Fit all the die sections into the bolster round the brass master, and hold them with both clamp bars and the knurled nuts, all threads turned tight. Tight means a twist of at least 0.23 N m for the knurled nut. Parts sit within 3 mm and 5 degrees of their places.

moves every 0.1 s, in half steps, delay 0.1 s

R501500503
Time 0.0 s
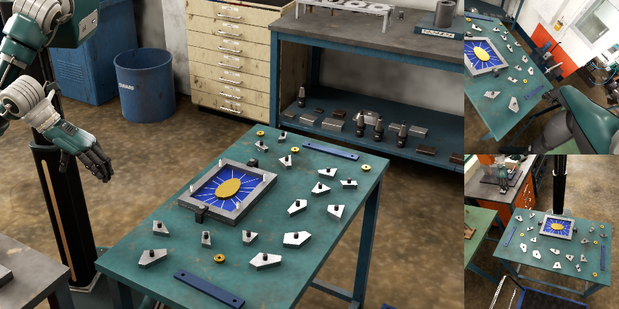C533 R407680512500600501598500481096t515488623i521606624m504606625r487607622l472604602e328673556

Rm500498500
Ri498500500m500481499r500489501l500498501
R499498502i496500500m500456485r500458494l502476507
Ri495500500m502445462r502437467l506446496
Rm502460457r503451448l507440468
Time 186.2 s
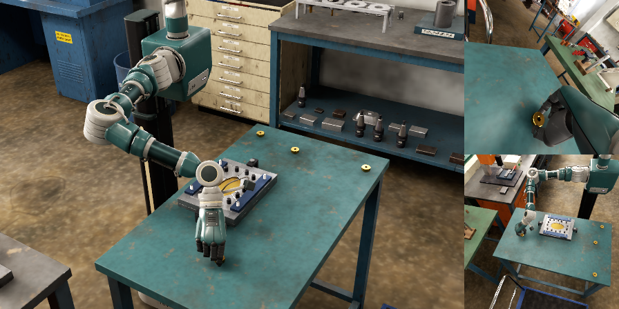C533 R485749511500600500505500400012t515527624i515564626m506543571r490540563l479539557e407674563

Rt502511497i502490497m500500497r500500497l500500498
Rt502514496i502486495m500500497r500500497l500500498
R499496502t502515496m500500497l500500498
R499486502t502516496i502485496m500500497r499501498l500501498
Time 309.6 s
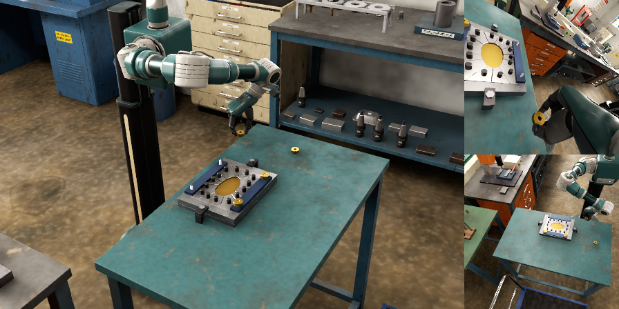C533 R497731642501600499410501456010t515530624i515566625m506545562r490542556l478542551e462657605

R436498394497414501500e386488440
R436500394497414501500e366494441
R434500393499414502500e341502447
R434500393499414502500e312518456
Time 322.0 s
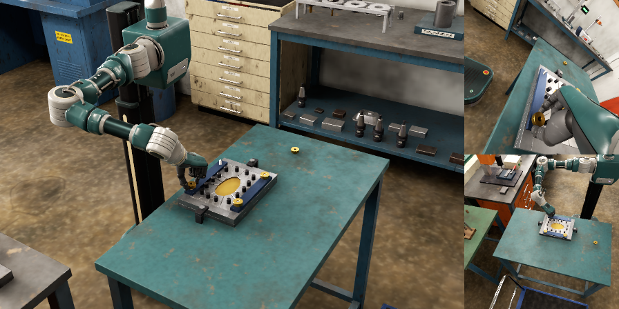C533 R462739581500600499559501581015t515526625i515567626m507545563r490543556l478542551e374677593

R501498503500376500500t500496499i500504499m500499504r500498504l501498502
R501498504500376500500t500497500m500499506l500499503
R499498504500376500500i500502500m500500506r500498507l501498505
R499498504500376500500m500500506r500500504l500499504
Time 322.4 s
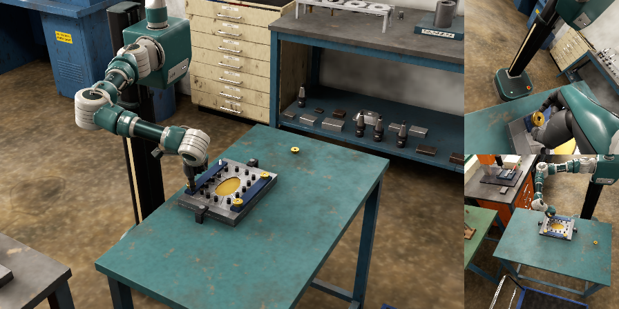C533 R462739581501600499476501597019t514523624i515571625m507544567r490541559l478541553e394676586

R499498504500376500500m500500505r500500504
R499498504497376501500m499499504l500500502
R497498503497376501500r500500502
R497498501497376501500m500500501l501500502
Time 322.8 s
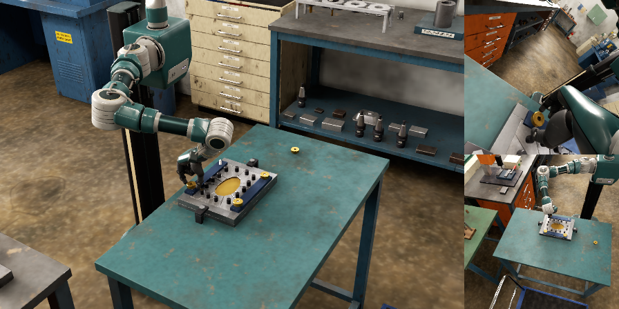C533 R462738581501600499406501534019t514523624i516571625m506543574r490541564l478540558e407675585

R497498501500376500500r500499501
R499498502500376500500r500499501
R497500501498376499500l500499501
R499500502498378499500
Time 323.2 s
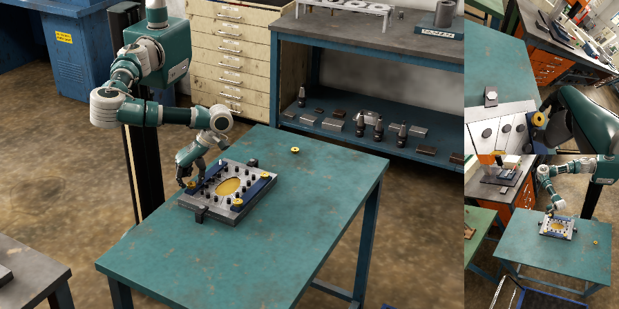C533 R461738580501600500409501459020t514523624i516571625m506544574r490540565l479540559e405674585

R499498502498378499500
R499498502498378499500
R499498504498378499500
R499500504500378500500
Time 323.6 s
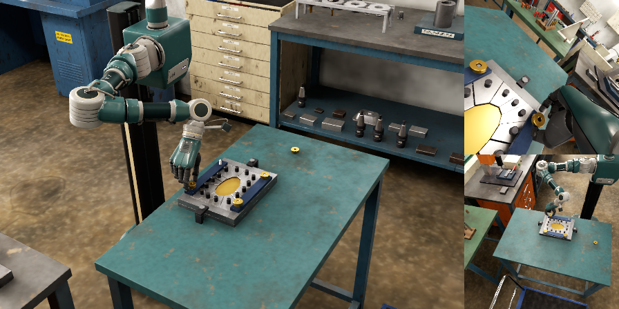C533 R462738580501600500473500404020t514523624i516571625m506544574r490540566l479539560e390675587

R499502502501376498500
R500500500499384497500
R498496499497426497500
R498498499499470497500
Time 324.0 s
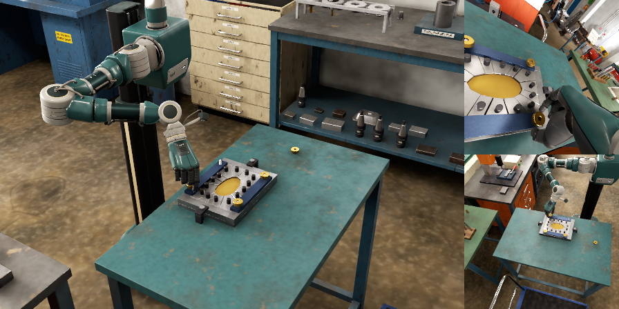C533 R461738581500600499555499416020t514523624i516571625m506544574r490540566l479539560e364677598

hold
hold
Rt500503500i499498500
R501498504501504498500t500506500i499496500
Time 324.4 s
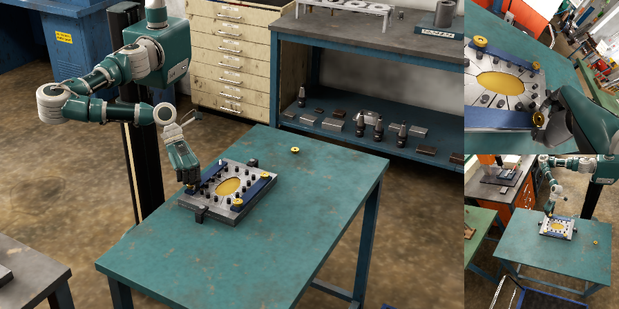C533 R462738581501600500557499418019t514523624i516571625m506544574r490540566l479539560e363677598

R501498504501514498500
R501500504500530500500t500505500i500496500
R499500502502566501500t501500500i500495500
R501500503502600501500
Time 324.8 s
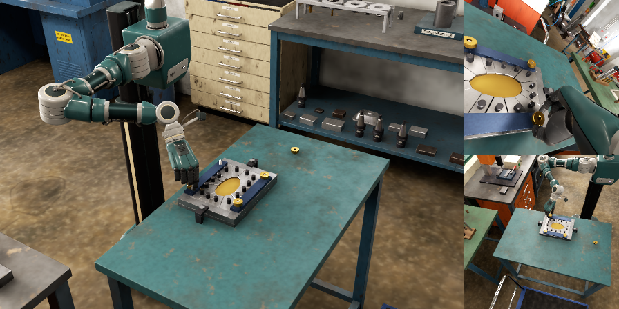C533 R461738581502600501536500407012t514528625i515567625m507544574r490540566l479539560e369677595

R501500503499618502500t501504499i501497499
R501500504499622502500t501512497i501492498m500500498r500500498l500501498
R501498504499624502500t502519495i502487496m500500497r500500497l501500497e614496467
R501498504501624503500t503519494i502485495m500500497l501501497
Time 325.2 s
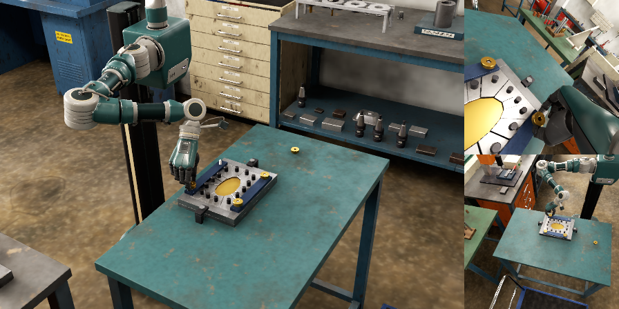C533 R462739581503600500465501406011t514529624i515565625m507544573r490540565l478539559e386677588

R501498503501624503500m500500497r500500497l501501497e586496486
R499498504501624503500t504518495m500500497r500500497
R501498504501624503500m500500497l500500498
R501498504502624501500m500500497r500500497l500500498
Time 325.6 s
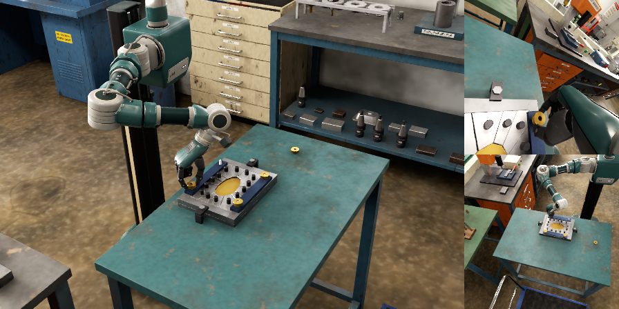C533 R462739581502600499406501467010t514529624i515565625m507544569r490540561l479540555e403676585

R501498504502624501500
R499498504502624501500i503484495m500500497r500501497l500501498
R501498503502624501500
R499498502500622500500m500500497r499501498l500501498
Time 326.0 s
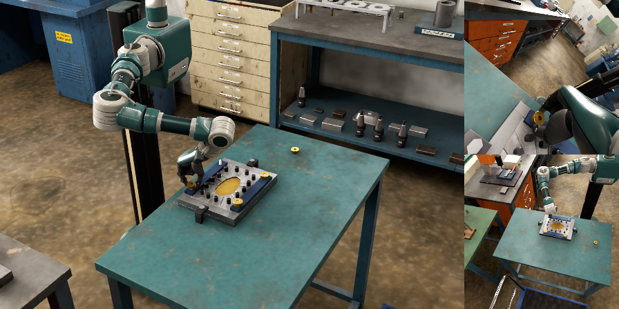C533 R462739581501600499415501552010t515530624i516565625m507544565r491541558l479541553e407676585

R499498502500622500500
R499498502500622500500
R499498502500622500500i501484495m500501499r500502499
R499498504501622498500
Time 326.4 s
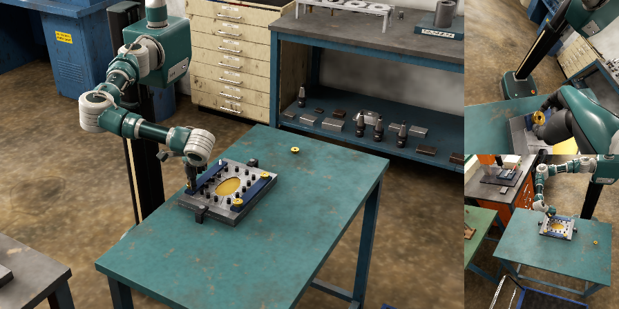C533 R462739580500600499485501599010t515530624i516565625m507544563r490541556l478541551e397678586

R499498504501622498500
R499498504501624498500
R499498502500624500500
R499498502500614500500
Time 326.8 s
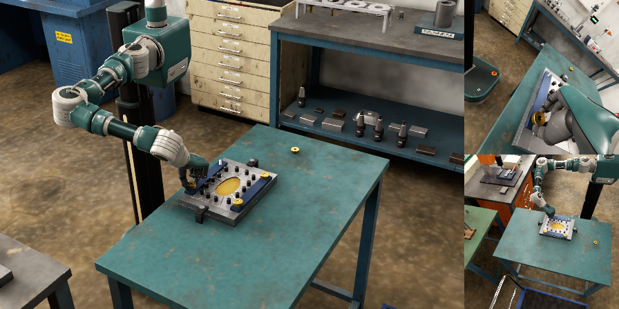C533 R462739580500600500566500575010t515530624i515565625m507545562r490543556l478541551e377676591

R501498504499574497500
hold
hold
hold
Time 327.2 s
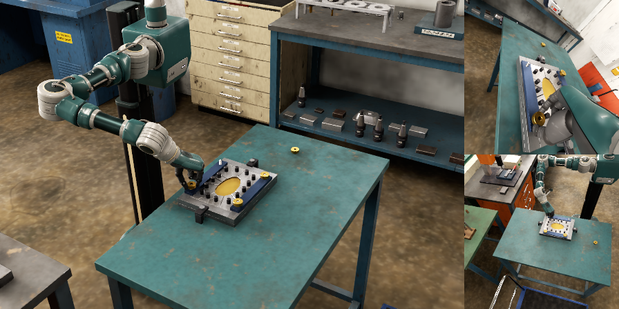C533 R462739581501600500592499540010t514529624i515565625m507545562r490543556l478541551e366674597

R501498503500488500500t501509498i501492498
R501496504500470500500t499500500i500501500
R502496505500434500500t500499500
R502496505500400500500t500499500i500501500
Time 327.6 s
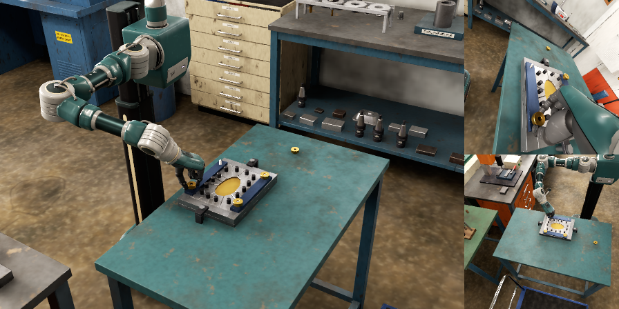C533 R462739581500600500585499552013t514528625i515566625m507545562r490543556l478541551e367674596

R503496503498380499500t499499500i500502500
R501498503500374500500t499499499i500503500
R499498504500374500500t499497499i500503500
R498500506500376500500t500498500i500501500e595506477
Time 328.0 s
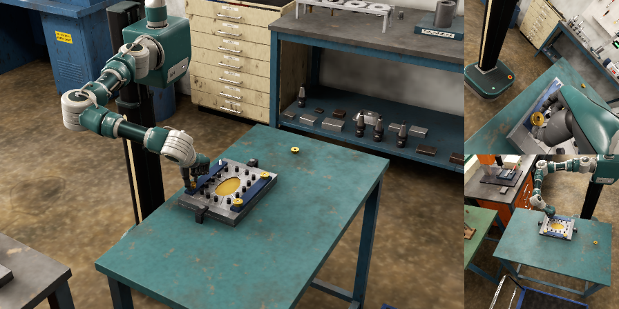C533 R462739581501600500509500600017t514525624i515569625m507545562r490543556l478541551e389679587

R498498506498376499500t500498500m500500501r500500501l500500501
R497498503497374501500m500499505r500498504l500500503
R497498503497374501500t501499500i500501500m500499506r500499503l500499503
R499498504497376501500m500500506r500498506l501498505e551482495
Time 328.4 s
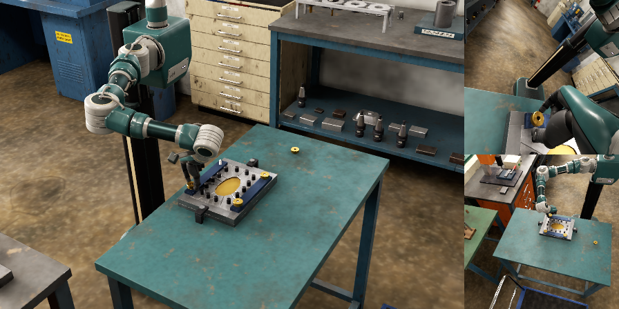C533 R462739581502600500437502578018t514523624i515569625m507544566r490542558l478541553e401679585

R499498504497376501500m499500506r500499505l500499503
R499498504497376501500m499500505r500500504l500500503
R497500503497376501500m500499503r500500502l500500502
R497500501497376501500m500500502r500500502
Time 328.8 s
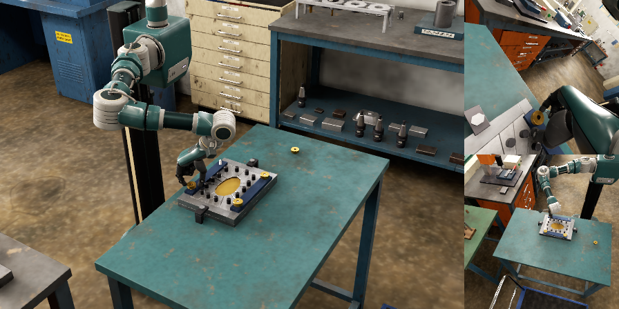C533 R462739581502600500400502502019t515523624i515571625m506543573r490541564l478540557e407676585

R496500501498378499500
R497498501498378499500r500500502l501500501
R497498501498378499500
R499500504498378499500
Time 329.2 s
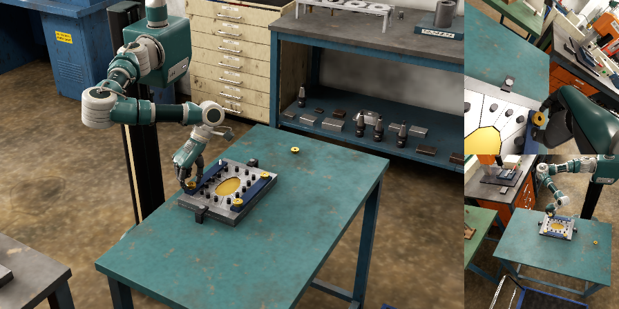C533 R462738581502600500435502424019t515523624i515571625m506543574r490540566l479540559e399675585

R499500502498378499500l500499501
R499500502499378497500
R499502502499378497500
R499502502499386497500
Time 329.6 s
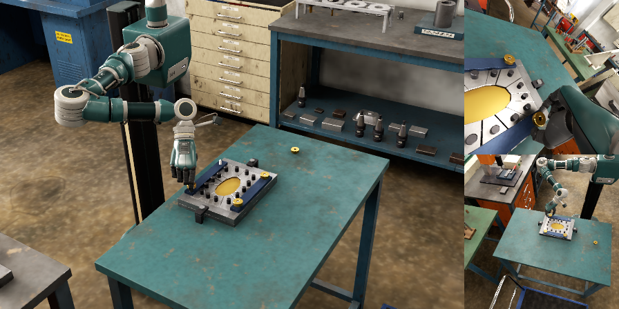C533 R462739581501600501515501401019t515523624i515571625m506543574r490540566l479539560e379676591

R499498502499424497500
R498498499
hold
R500500500501500498500
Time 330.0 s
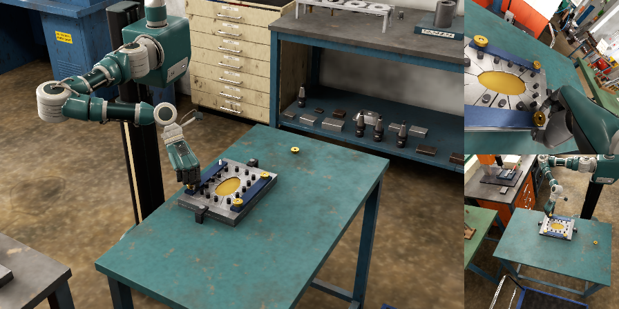C533 R462739581501600501557500418019t515523624i515571625m506543574r490540566l479539560e364676598

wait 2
Re497522503
Re497524503
Re497524503
Re497524503
Re497524503
Re497524503
